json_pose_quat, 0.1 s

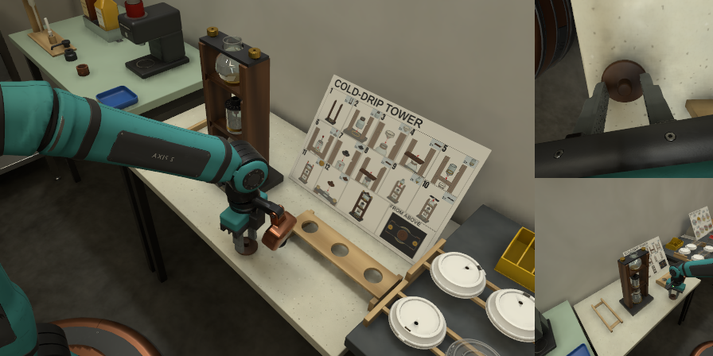R 492 -236 29, 0 0 -100, 99 -11 0, 37. Base. Camera -48 -600 804, 65 37 -67, 50 -87 0
{"arm": {"position": [0.492, -0.236, 0.029], "rotation": [0.000, 0.746, 0.666, -0.002], "gripper": 0.037}, "base": [0.000, 0.000, 0.000]}

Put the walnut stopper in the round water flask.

{"arm": {"gripper": 0.000}}
